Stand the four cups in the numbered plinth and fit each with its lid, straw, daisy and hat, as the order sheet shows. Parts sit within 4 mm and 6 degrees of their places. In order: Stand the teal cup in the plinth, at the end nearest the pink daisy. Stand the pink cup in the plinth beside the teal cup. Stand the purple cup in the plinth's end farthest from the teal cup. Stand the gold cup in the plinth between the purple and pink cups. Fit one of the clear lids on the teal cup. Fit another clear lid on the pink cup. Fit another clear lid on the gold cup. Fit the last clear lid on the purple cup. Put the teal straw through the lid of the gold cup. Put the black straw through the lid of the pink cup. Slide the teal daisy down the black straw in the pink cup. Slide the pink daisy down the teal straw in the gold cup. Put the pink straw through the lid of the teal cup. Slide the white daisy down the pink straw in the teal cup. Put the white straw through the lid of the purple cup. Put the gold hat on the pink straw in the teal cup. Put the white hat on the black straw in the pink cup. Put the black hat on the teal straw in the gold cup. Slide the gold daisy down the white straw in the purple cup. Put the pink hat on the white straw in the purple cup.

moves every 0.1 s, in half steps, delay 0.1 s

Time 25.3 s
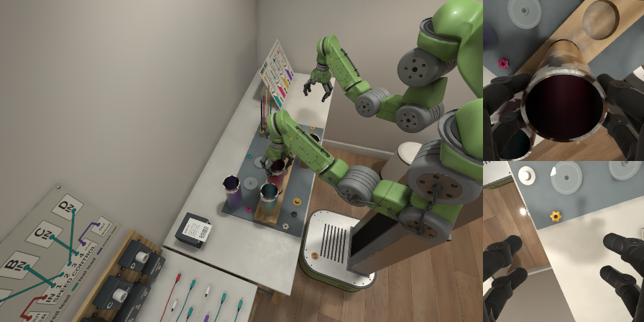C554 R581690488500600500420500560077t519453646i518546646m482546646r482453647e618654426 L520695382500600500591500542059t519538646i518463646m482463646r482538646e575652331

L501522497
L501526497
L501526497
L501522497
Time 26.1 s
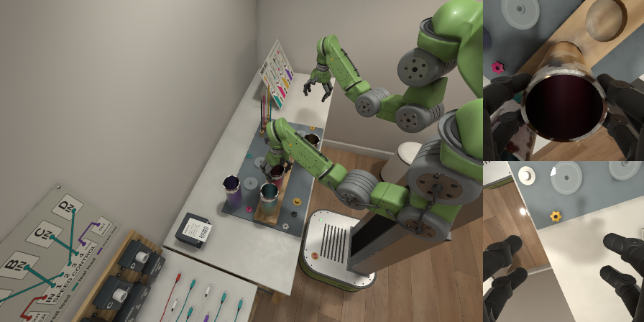C554 R581690488500600500420500560077t519453646i518546646m482546646r482453647e618654426 L520703381500600500591500542059t519538646i518463646m482463646r482538646e576657331

hold
L501500497t500490498i501516497m501516497r501483497
Lt500500499i500501500m500501500r500499500
Lt500501500i500499500m500499500r500501500
Lt500501500i500499500m500499500r500501500
Lt500501500i500498500m500498500r500501500
Lt500502500i500498500m500498500r500502500
Lt500509500i500491500m500491500r500508500
Lt499512500i500488500m500487500r500513500
Lt499509500m500490500r500510500
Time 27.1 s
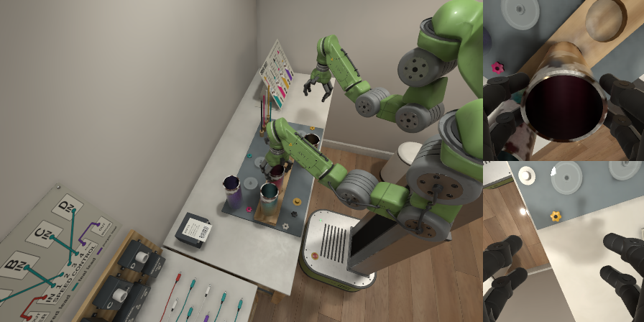C554 R581690488500600500420500560077t519453646i518546646m482546646r482453647e618654426 L520703382500600500591500542069t519543646i518458646m482458647r482543646e576657331

Lr500505500
hold
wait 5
L503498497
L503496497
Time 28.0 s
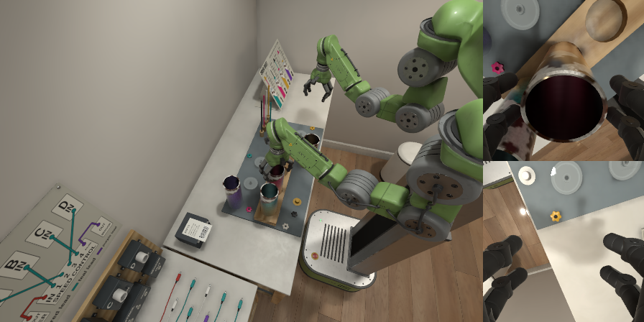C554 R581690488500600500420500560077t519453646i518546646m482546646r482453647e618654426 L520703382500600500591500542088t518552646i518448646m482448647r482552646e576657331

L501490497
L501482497
L499470498
L496458495
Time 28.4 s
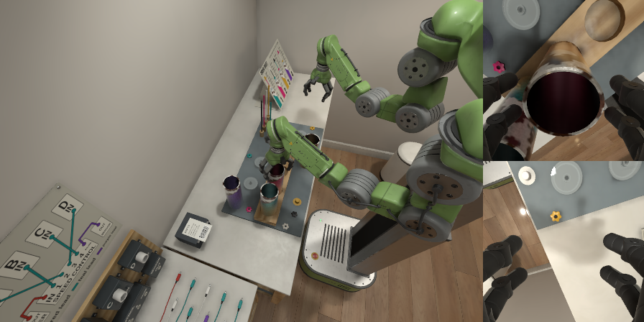C554 R581690488500600500420500560077t519453646i518546646m482546646r482453647e618654426 L520701382500600500591500542088t518552646i518448646m482448647r482552646e576656331

L479450492
L453448486
L427458482
L408476475
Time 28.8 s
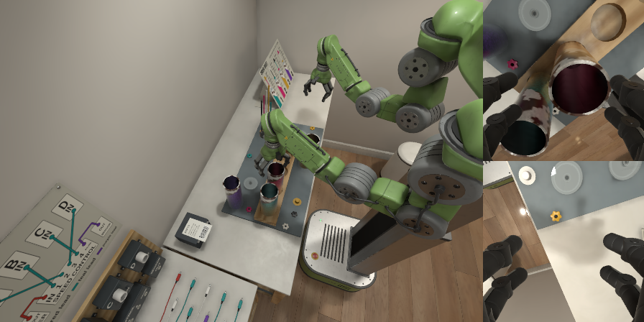C554 R581690488500600500420500560077t519453646i518546646m482546646r482453647e618654426 L511690379500600500591500542088t518552646i518448646m482448647r482552646e569648333

L398490470
L393500469
L395508469501502502500
L397512468
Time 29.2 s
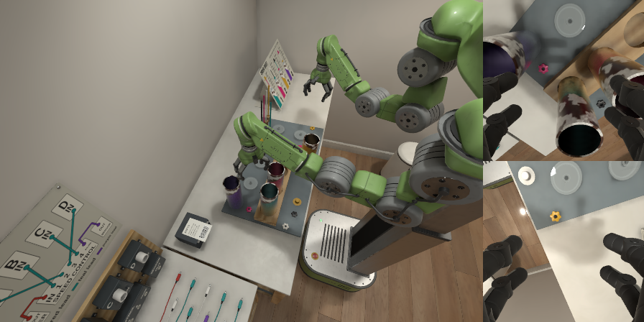C554 R581690488500600500420500560077t519453646i518546646m482546646r482453647e618654426 L491689374501600500591499542088t518552646i518448646m482448647r482552647e558645336

L410520468
L428530473
L451534478
L470526486
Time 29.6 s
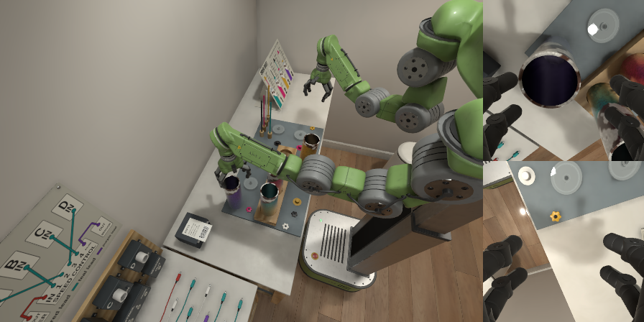C554 R581690488500600500420500560077t519453646i518546646m482546646r482453647e618654426 L474695369502600500591499541088t518552646i518448646m482448647r482552647e544643337

L487516492
hold
hold
hold
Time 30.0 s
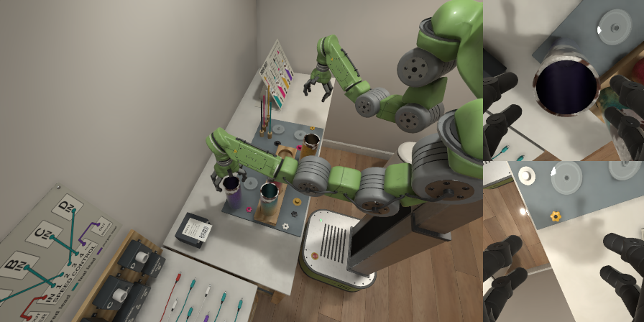C554 R581690488500600500420500560077t519453646i518546646m482546646r482453647e618654426 L471697367500600500591500541088t518552646i518448646m482448647r482552647e541644336

hold
L503526501t500491500i500506500m500506500r500494500
L506548504t500485500i500512500m500511500r500489500
L505546503i500513500m500512500r500488500
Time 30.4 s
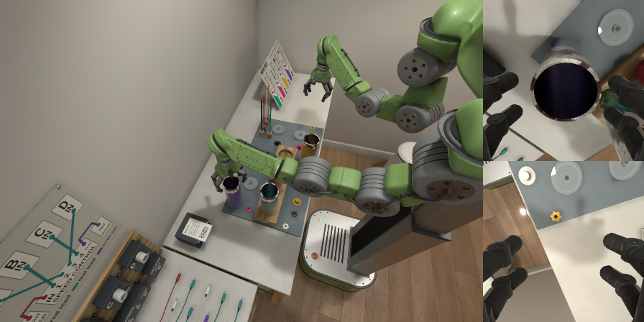C554 R581690488500600500420500560077t519453646i518546646m482546646r482453647e618654426 L471701368501600500591500541081t518548646i518451646m482451647r482550647e541645336

L502526499501500502500t500494500i500512500m500512500r500488500
Lt500510500i500505500m500505500r500495500
L503502497i500500501m500499500r500499500
Lt500491499i500511499m500511499r500488499
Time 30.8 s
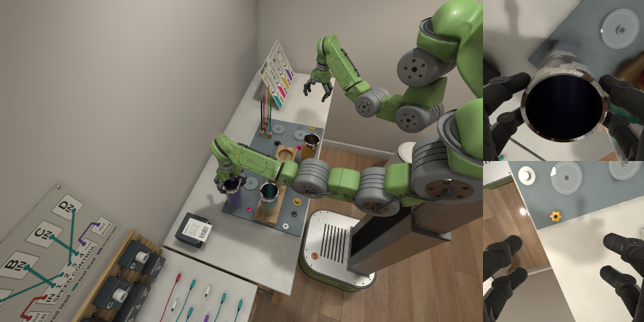C554 R581690488500600500420500560077t519453646i518546646m482546646r482453647e618654426 L471706368500600500591500541070t518547647i518460647m482460647r482540647e542648337

Lt500477497i500523495m500523495r500476495
Lt500471495i500533491m500532492r500468492
Lt500478495r500468491
L502498499m500530492r500469492
hold
Lt500480496
hold
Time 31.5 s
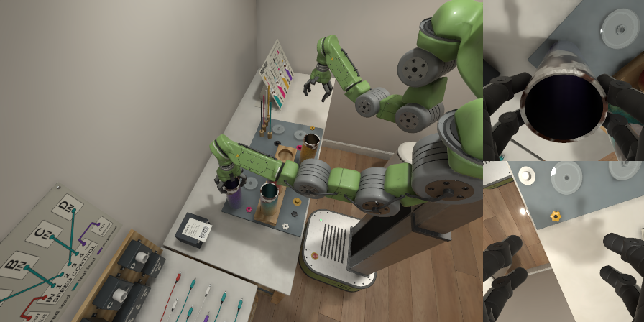C554 R581690488500600500420500560077t519453646i518546646m482546646r482453647e618654426 L471706368500600500591500541060t519538646i518462646m482463646r482538646e542648337

L501496497
L502488499
L504478501
L514468512
L527462525e511496513
L544454545
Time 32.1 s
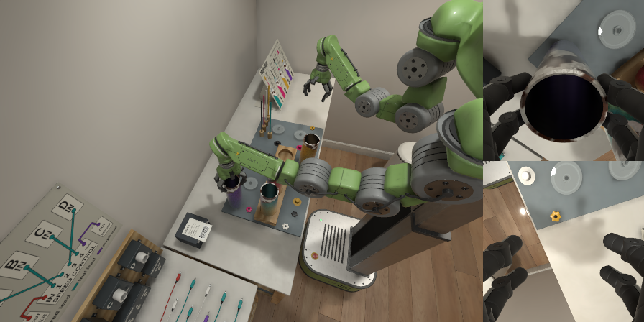C554 R581690488500600500420500560077t519453646i518546646m482546646r482453647e618654426 L472703369500600500591500541059t519538646i518462646m482463646r482538646e543647337

L555450560
L565452572
L573460577
L578472578
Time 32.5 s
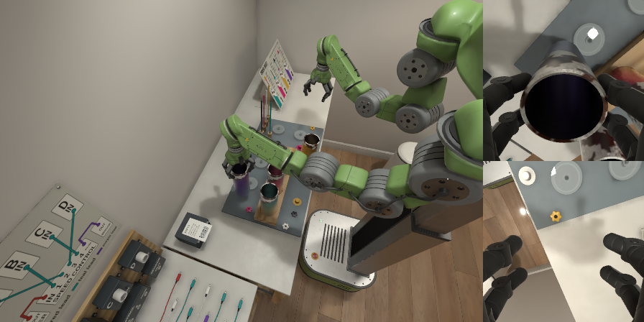C554 R581690488500600500420500560077t519453646i518546646m482546646r482453647e618654426 L482694381499600500591501541059t519538646i518462646m482463646r482538646e548645341

L580482577
L581490577
L581494575e531498532
L583494574e531498532
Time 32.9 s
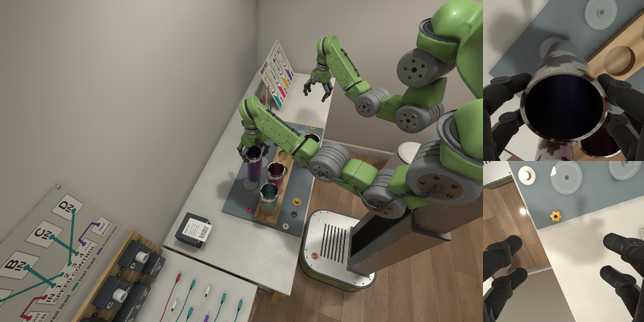C554 R581690488500600500420500560077t519453646i518546646m482546646r482453647e618654426 L499690398499600500591501541059t519538646i518463646m482463646r482538646e556642348

L584492572e531494532
L584492572e531492532
L585498569
L587506569
